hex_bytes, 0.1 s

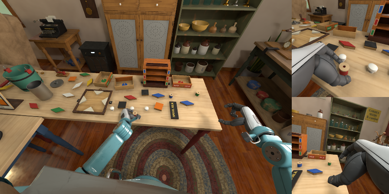R 368 449 278, -35 74 57, 48 -38 79, 41, tips 15 8 124, 15 85 125, 6 43 74. L -75 625 383, 49 74 46, 69 0 -72, 25, tips 15 -18 124, 15 -72 125, 6 -44 74. Base. Camera 651, 0 76 64, 100 0 0

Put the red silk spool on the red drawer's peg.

800800800800800800917800800800800800800800800800800800800800800800CCE8017F2800801813800800800800800800800
